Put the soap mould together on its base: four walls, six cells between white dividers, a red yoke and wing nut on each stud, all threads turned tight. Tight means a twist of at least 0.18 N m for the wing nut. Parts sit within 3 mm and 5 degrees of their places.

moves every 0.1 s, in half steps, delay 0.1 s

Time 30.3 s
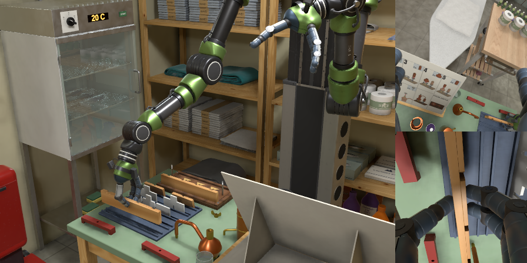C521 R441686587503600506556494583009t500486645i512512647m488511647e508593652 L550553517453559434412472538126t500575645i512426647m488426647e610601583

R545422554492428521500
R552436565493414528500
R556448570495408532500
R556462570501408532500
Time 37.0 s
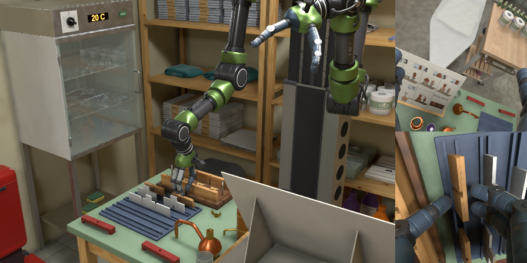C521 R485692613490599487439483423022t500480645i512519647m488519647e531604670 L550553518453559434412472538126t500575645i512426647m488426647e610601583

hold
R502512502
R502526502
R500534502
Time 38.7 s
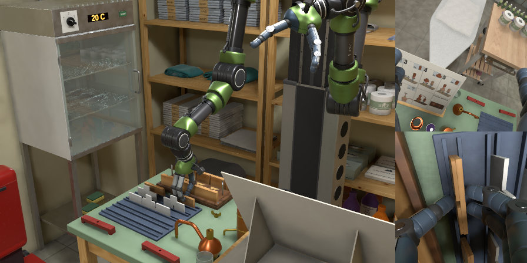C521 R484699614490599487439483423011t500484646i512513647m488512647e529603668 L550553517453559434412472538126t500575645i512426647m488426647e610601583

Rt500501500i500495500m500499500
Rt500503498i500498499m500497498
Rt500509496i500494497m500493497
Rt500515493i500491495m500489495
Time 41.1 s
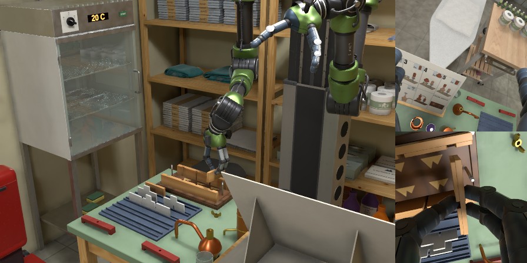C521 R515680626505599486577487437005t500488645i512510646m488510647e547603704 L550553517453559434412472538126t500575645i512426647m488426647e610601583

R504506502
hold
hold
R502510502498502500500
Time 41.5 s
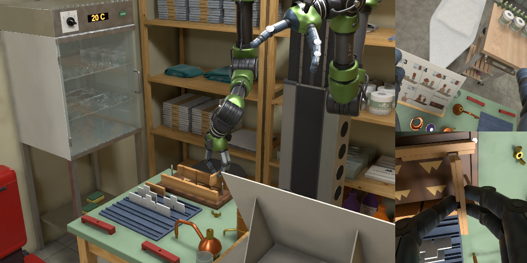C521 R516682626507599487580487441005t500488645i512510646m488510647e547603704 L550553517453559434412472538126t500575645i512426647m488426647e610601583

R500518502
R500520502
R502512502498500502500
R504506504
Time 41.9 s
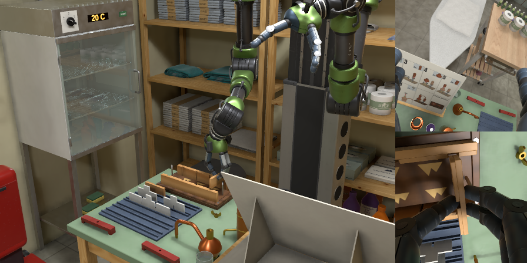C521 R516685626507599487579487440005t500488645i512510646m488510647e547603704 L550553517453559434412472538126t500575645i512426647m488426647e610601583

R505504507
R503506506t500513494i500489495m500487494
R504508504500500498500
R498510500507500495500
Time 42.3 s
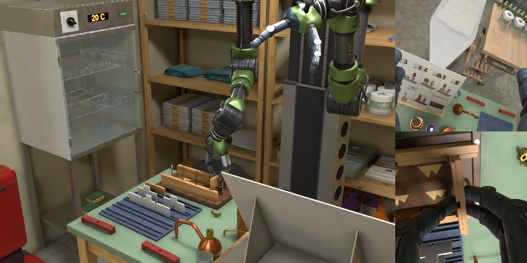C521 R516686627506599486579487441004t500488645i512510646m488510646e547603705 L550553517453559434412472538126t500575645i512426647m488426647e610601583

R497508494511500491500
R495506493511500493500
R498502498
hold
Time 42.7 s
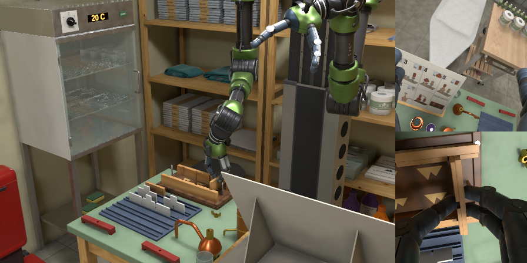C521 R516688626510599491579486440004t500488645i512510646m488510646e547604700 L550553517453559434412472538126t500575645i512426647m488426647e610601583

hold
hold
R502508502
R500516500502500502500
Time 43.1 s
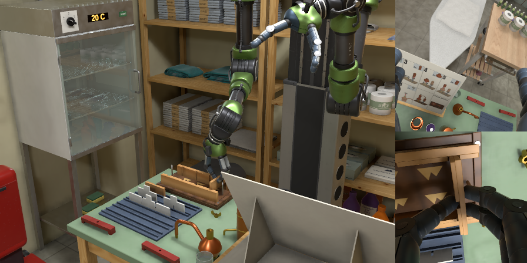C521 R516688626510599492579487440004t500488645i512510646m488510646e546604700 L550553517453559434412472538126t500575645i512426647m488426647e610601583

R500524500
R500528500
R502530502
R502528502500500500500
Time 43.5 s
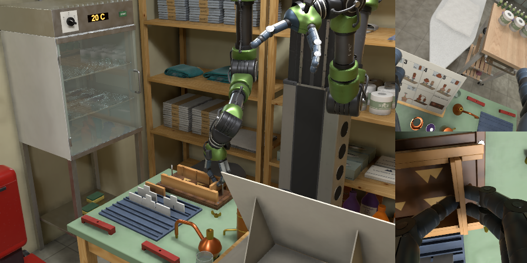C521 R516692626509599492579488440004t500488645i512510646m488510646e546604698 L550553517453559434412472538126t500575645i512426647m488426647e610601583

R502520502
hold
hold
hold
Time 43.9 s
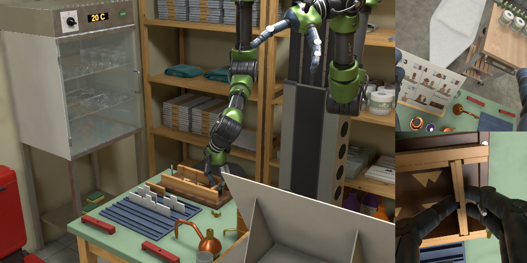C521 R516695626509599493579488440004t500488645i512510646m488510646e546605697 L550553517453559434412472538126t500575645i512426647m488426647e610601583

Rt500510496i500492497m500490496
R502498502t500503499i500497499m500497499
R502496502t500499500i500501500m500501500
R502494502t500498500i500502500m500502500
R500486500t500497500i500503500m500503500
R500476500t500496500i500504500m500504500
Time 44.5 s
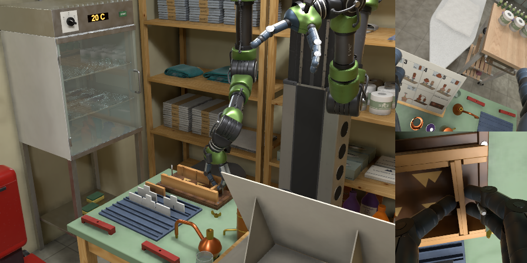C521 R516695626509599493579488440009t500486645i512511646m488511647e546605697 L550553517453559434412472538126t500575645i512426647m488426647e610601583

R500460500t500491500i500509500m500510500
R500444504500502500500t500493500i500509500
R491426505496510504500
R477416508491520509500
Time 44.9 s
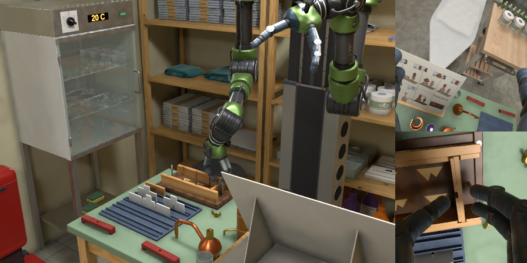C521 R516688626509599492579488439025t500478645i512520646m488520647e546604699 L550553517453559434412472538126t500575645i512426647m488426647e610601583

R451428513476544520500
R422452519463566531500
R397480523459586534500
R381498523463598529500
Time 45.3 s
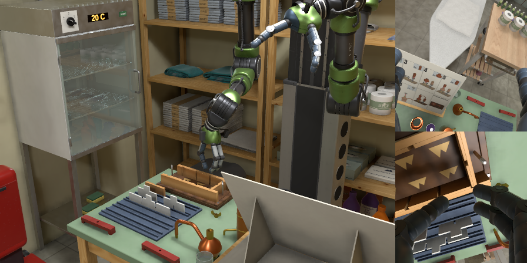C521 R506677628493597477561486422028t500477645i512522646m488522647e550603705 L550553517453559434412472539126t500575645i512426647m488426647e610601583

R369512524470604515500
R359522523476608498500
R357530523484608478500
R359534523492604461500
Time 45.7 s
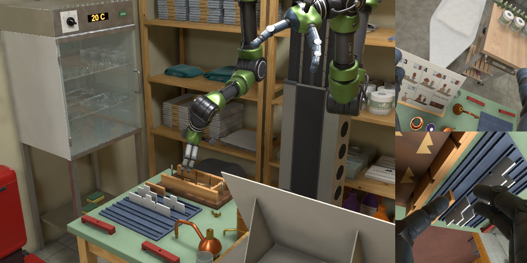C521 R483679631471591472507473404028t500477645i512522646m488522647e553604699 L550553517453559434412472538126t500575645i512426647m488426647e610601583

R367544522499596452500
R380552519503584450500
R416550514504560462500
R451540509502534478500
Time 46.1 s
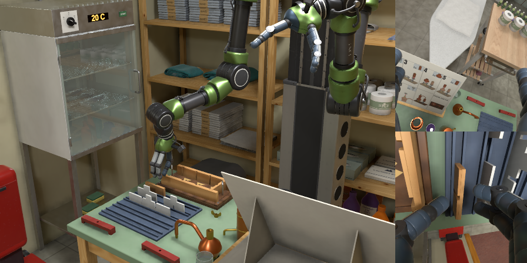C521 R461687634484597484449478417028t500477645i512522646m488522647e533605677 L550553517453559435412472538126t500575645i512426647m488426647e610601583

R483524506501516490500
R498510504
hold
hold
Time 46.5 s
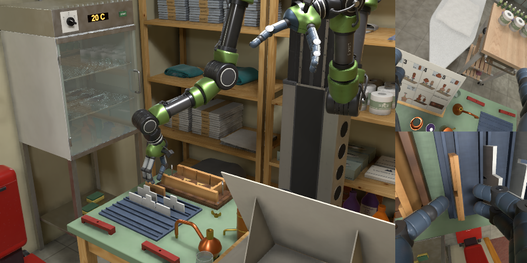C521 R457692636490598486438483423028t500477645i512522646m488522647e522603671 L550553518453559434412472539126t500575645i512426647m488426647e610601583

hold
hold
hold
hold
